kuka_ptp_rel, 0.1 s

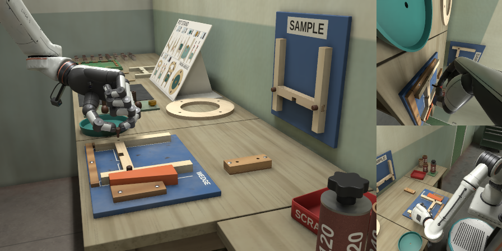R joints -68 45 91 -91 100 38, 446 368 60, 13 -84 -53, 99 16 0, 0, tips 24 52 154, 26 78 156, 9 63 94, -14 59 83, -31 58 75. Torso joints 501. Base. Camera 394 -496 362, 23 91 -33, 97 -26 -2

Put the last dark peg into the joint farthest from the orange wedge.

PTP_REL {A1 -1.01, A2 1.16, A3 0.10, A4 -3.08, A5 0.93, A6 -1.97}
GRIP(0.4)
